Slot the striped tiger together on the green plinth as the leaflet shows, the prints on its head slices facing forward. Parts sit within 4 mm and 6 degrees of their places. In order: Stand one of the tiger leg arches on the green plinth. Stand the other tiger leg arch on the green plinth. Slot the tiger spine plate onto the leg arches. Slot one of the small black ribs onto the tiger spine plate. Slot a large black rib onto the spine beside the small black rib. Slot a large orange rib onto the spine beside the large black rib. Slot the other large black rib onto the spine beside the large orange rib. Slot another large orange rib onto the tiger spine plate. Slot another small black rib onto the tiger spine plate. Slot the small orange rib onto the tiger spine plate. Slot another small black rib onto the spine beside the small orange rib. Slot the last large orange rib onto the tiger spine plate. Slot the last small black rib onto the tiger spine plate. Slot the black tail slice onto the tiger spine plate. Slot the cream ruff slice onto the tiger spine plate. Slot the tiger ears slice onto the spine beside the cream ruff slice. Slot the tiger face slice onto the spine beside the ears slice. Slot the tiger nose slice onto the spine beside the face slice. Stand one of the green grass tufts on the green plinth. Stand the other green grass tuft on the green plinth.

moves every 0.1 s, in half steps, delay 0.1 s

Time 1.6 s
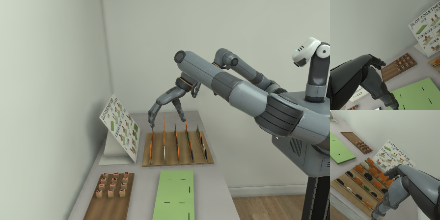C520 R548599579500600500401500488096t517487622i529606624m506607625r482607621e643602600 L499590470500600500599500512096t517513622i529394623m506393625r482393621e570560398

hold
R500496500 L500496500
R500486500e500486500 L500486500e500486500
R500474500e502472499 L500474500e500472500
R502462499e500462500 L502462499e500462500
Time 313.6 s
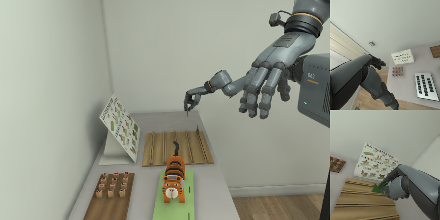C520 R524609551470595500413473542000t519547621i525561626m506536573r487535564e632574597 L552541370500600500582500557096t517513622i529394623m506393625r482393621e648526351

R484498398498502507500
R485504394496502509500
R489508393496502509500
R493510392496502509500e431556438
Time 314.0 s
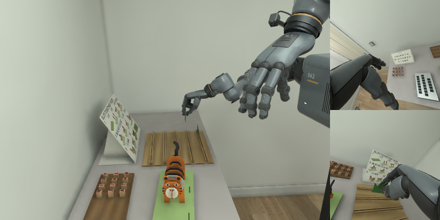C520 R521608528467594499415470544000t519547621i525561626m506536573r487535564e614583589 L551541370500600500582500557096t517513622i529394623m506393625r482393621e648526351

R498512395497502511500e438548434
R500514394497502511500e443546429
R504518395496502509500e450546423
R509518396496500509500e455540421
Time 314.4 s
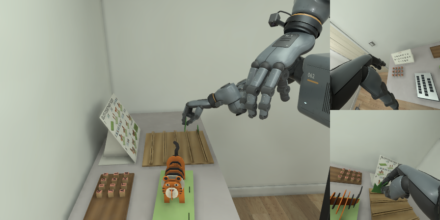C520 R520610505459591498418465546000t519547621i525561626m506536573r487535564e600594574 L551541370500600500582500557096t517513622i529394623m506393625r482393621e648526351

R513520395496500509500e461534419
R515522396496502509500e466530416
R517524398496504509500e472528414
R522526399496502509500e478524413
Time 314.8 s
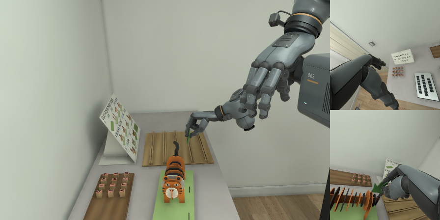C520 R522614482453588497422460548000t519547621i525561626m506536573r487535564e591602556 L551541370500600500582500557096t517513622i529394623m506393625r482393621e648526351

R524526398496502509500e484522413
R522532400496502509500e492518411
R519538403496502509500e497514414
R514546407497502511500e503512414
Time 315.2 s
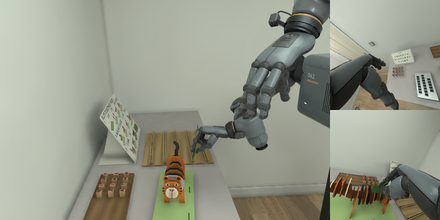C520 R527620460447584496426456550000t519547621i525561626m506536573r487535564e587607537 L551541370500600500582500557096t517513622i529394623m506393625r482393621e648526351

R509556411496502509500e508512417
R499566419496502509500e514508422
R490578432496502509500e518506429
R478588450496502509500e518504439
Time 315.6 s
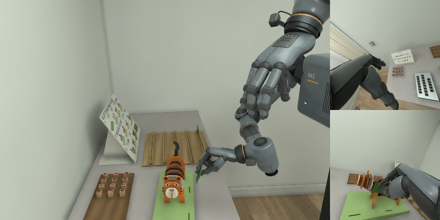C520 R528632440440580496431451553000t519547621i525561626m506536573r487535564e589609518 L551541370500600500582500557096t517513622i529394623m506393625r482393621e648526351

R468594467496500507500
R463588487
R466576499498500501500
R476554503e508496475
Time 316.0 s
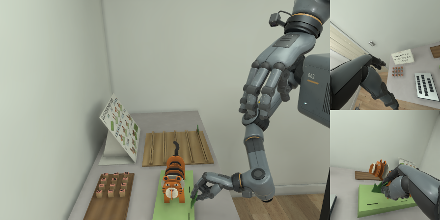C520 R522651432435576495434448554000t519547621i525561626m506536573r487535564e593610505 L551541370500600500582500557096t517513622i529394623m506393625r482393621e648526351

R485532504e499492488
R491514505
hold
hold
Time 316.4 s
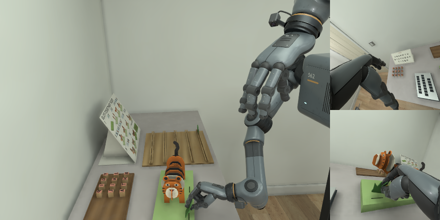C520 R518659432435576495434448555000t519547621i525561626m506536573r487535564e594609501 L551541370500600500582500557096t517513622i529394623m506393625r482393621e648526351

hold
hold
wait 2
R504506501499496496500
R508510500498492494500
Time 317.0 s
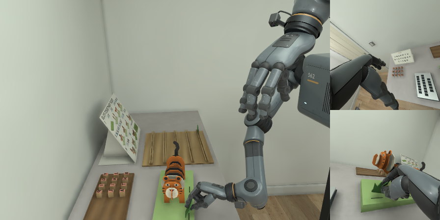C520 R518659432435576494434448555000t519547621i525561626m506536573r487535564e594609502 L551541370500600500582500557096t517513622i529394623m506393625r482393621e648526351

R508508500
R510504499499498498500
R510504499
R508504500501500498500
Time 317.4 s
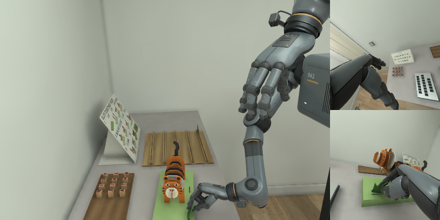C520 R520660432438578492431451553000t519547621i525561626m506536573r487535564e594610504 L551541370500600500582500557096t517513622i529394623m506393625r482393621e648526351

R501500502500500485500
R492496502499500473500
R487494504499500467500
R485494504499498465500
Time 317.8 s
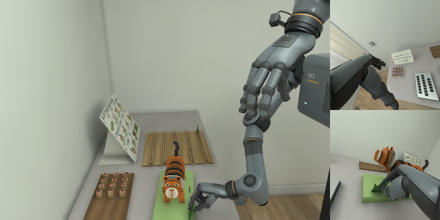C520 R521661432446584492426458552000t519547621i525561626m506536573r487535564e593610506 L551541370500600500582500557096t517513622i529394623m506393625r482393621e648526351

R485494504499498465500
R484494502500498469500
R489498499507498481500
R496500495514498492500
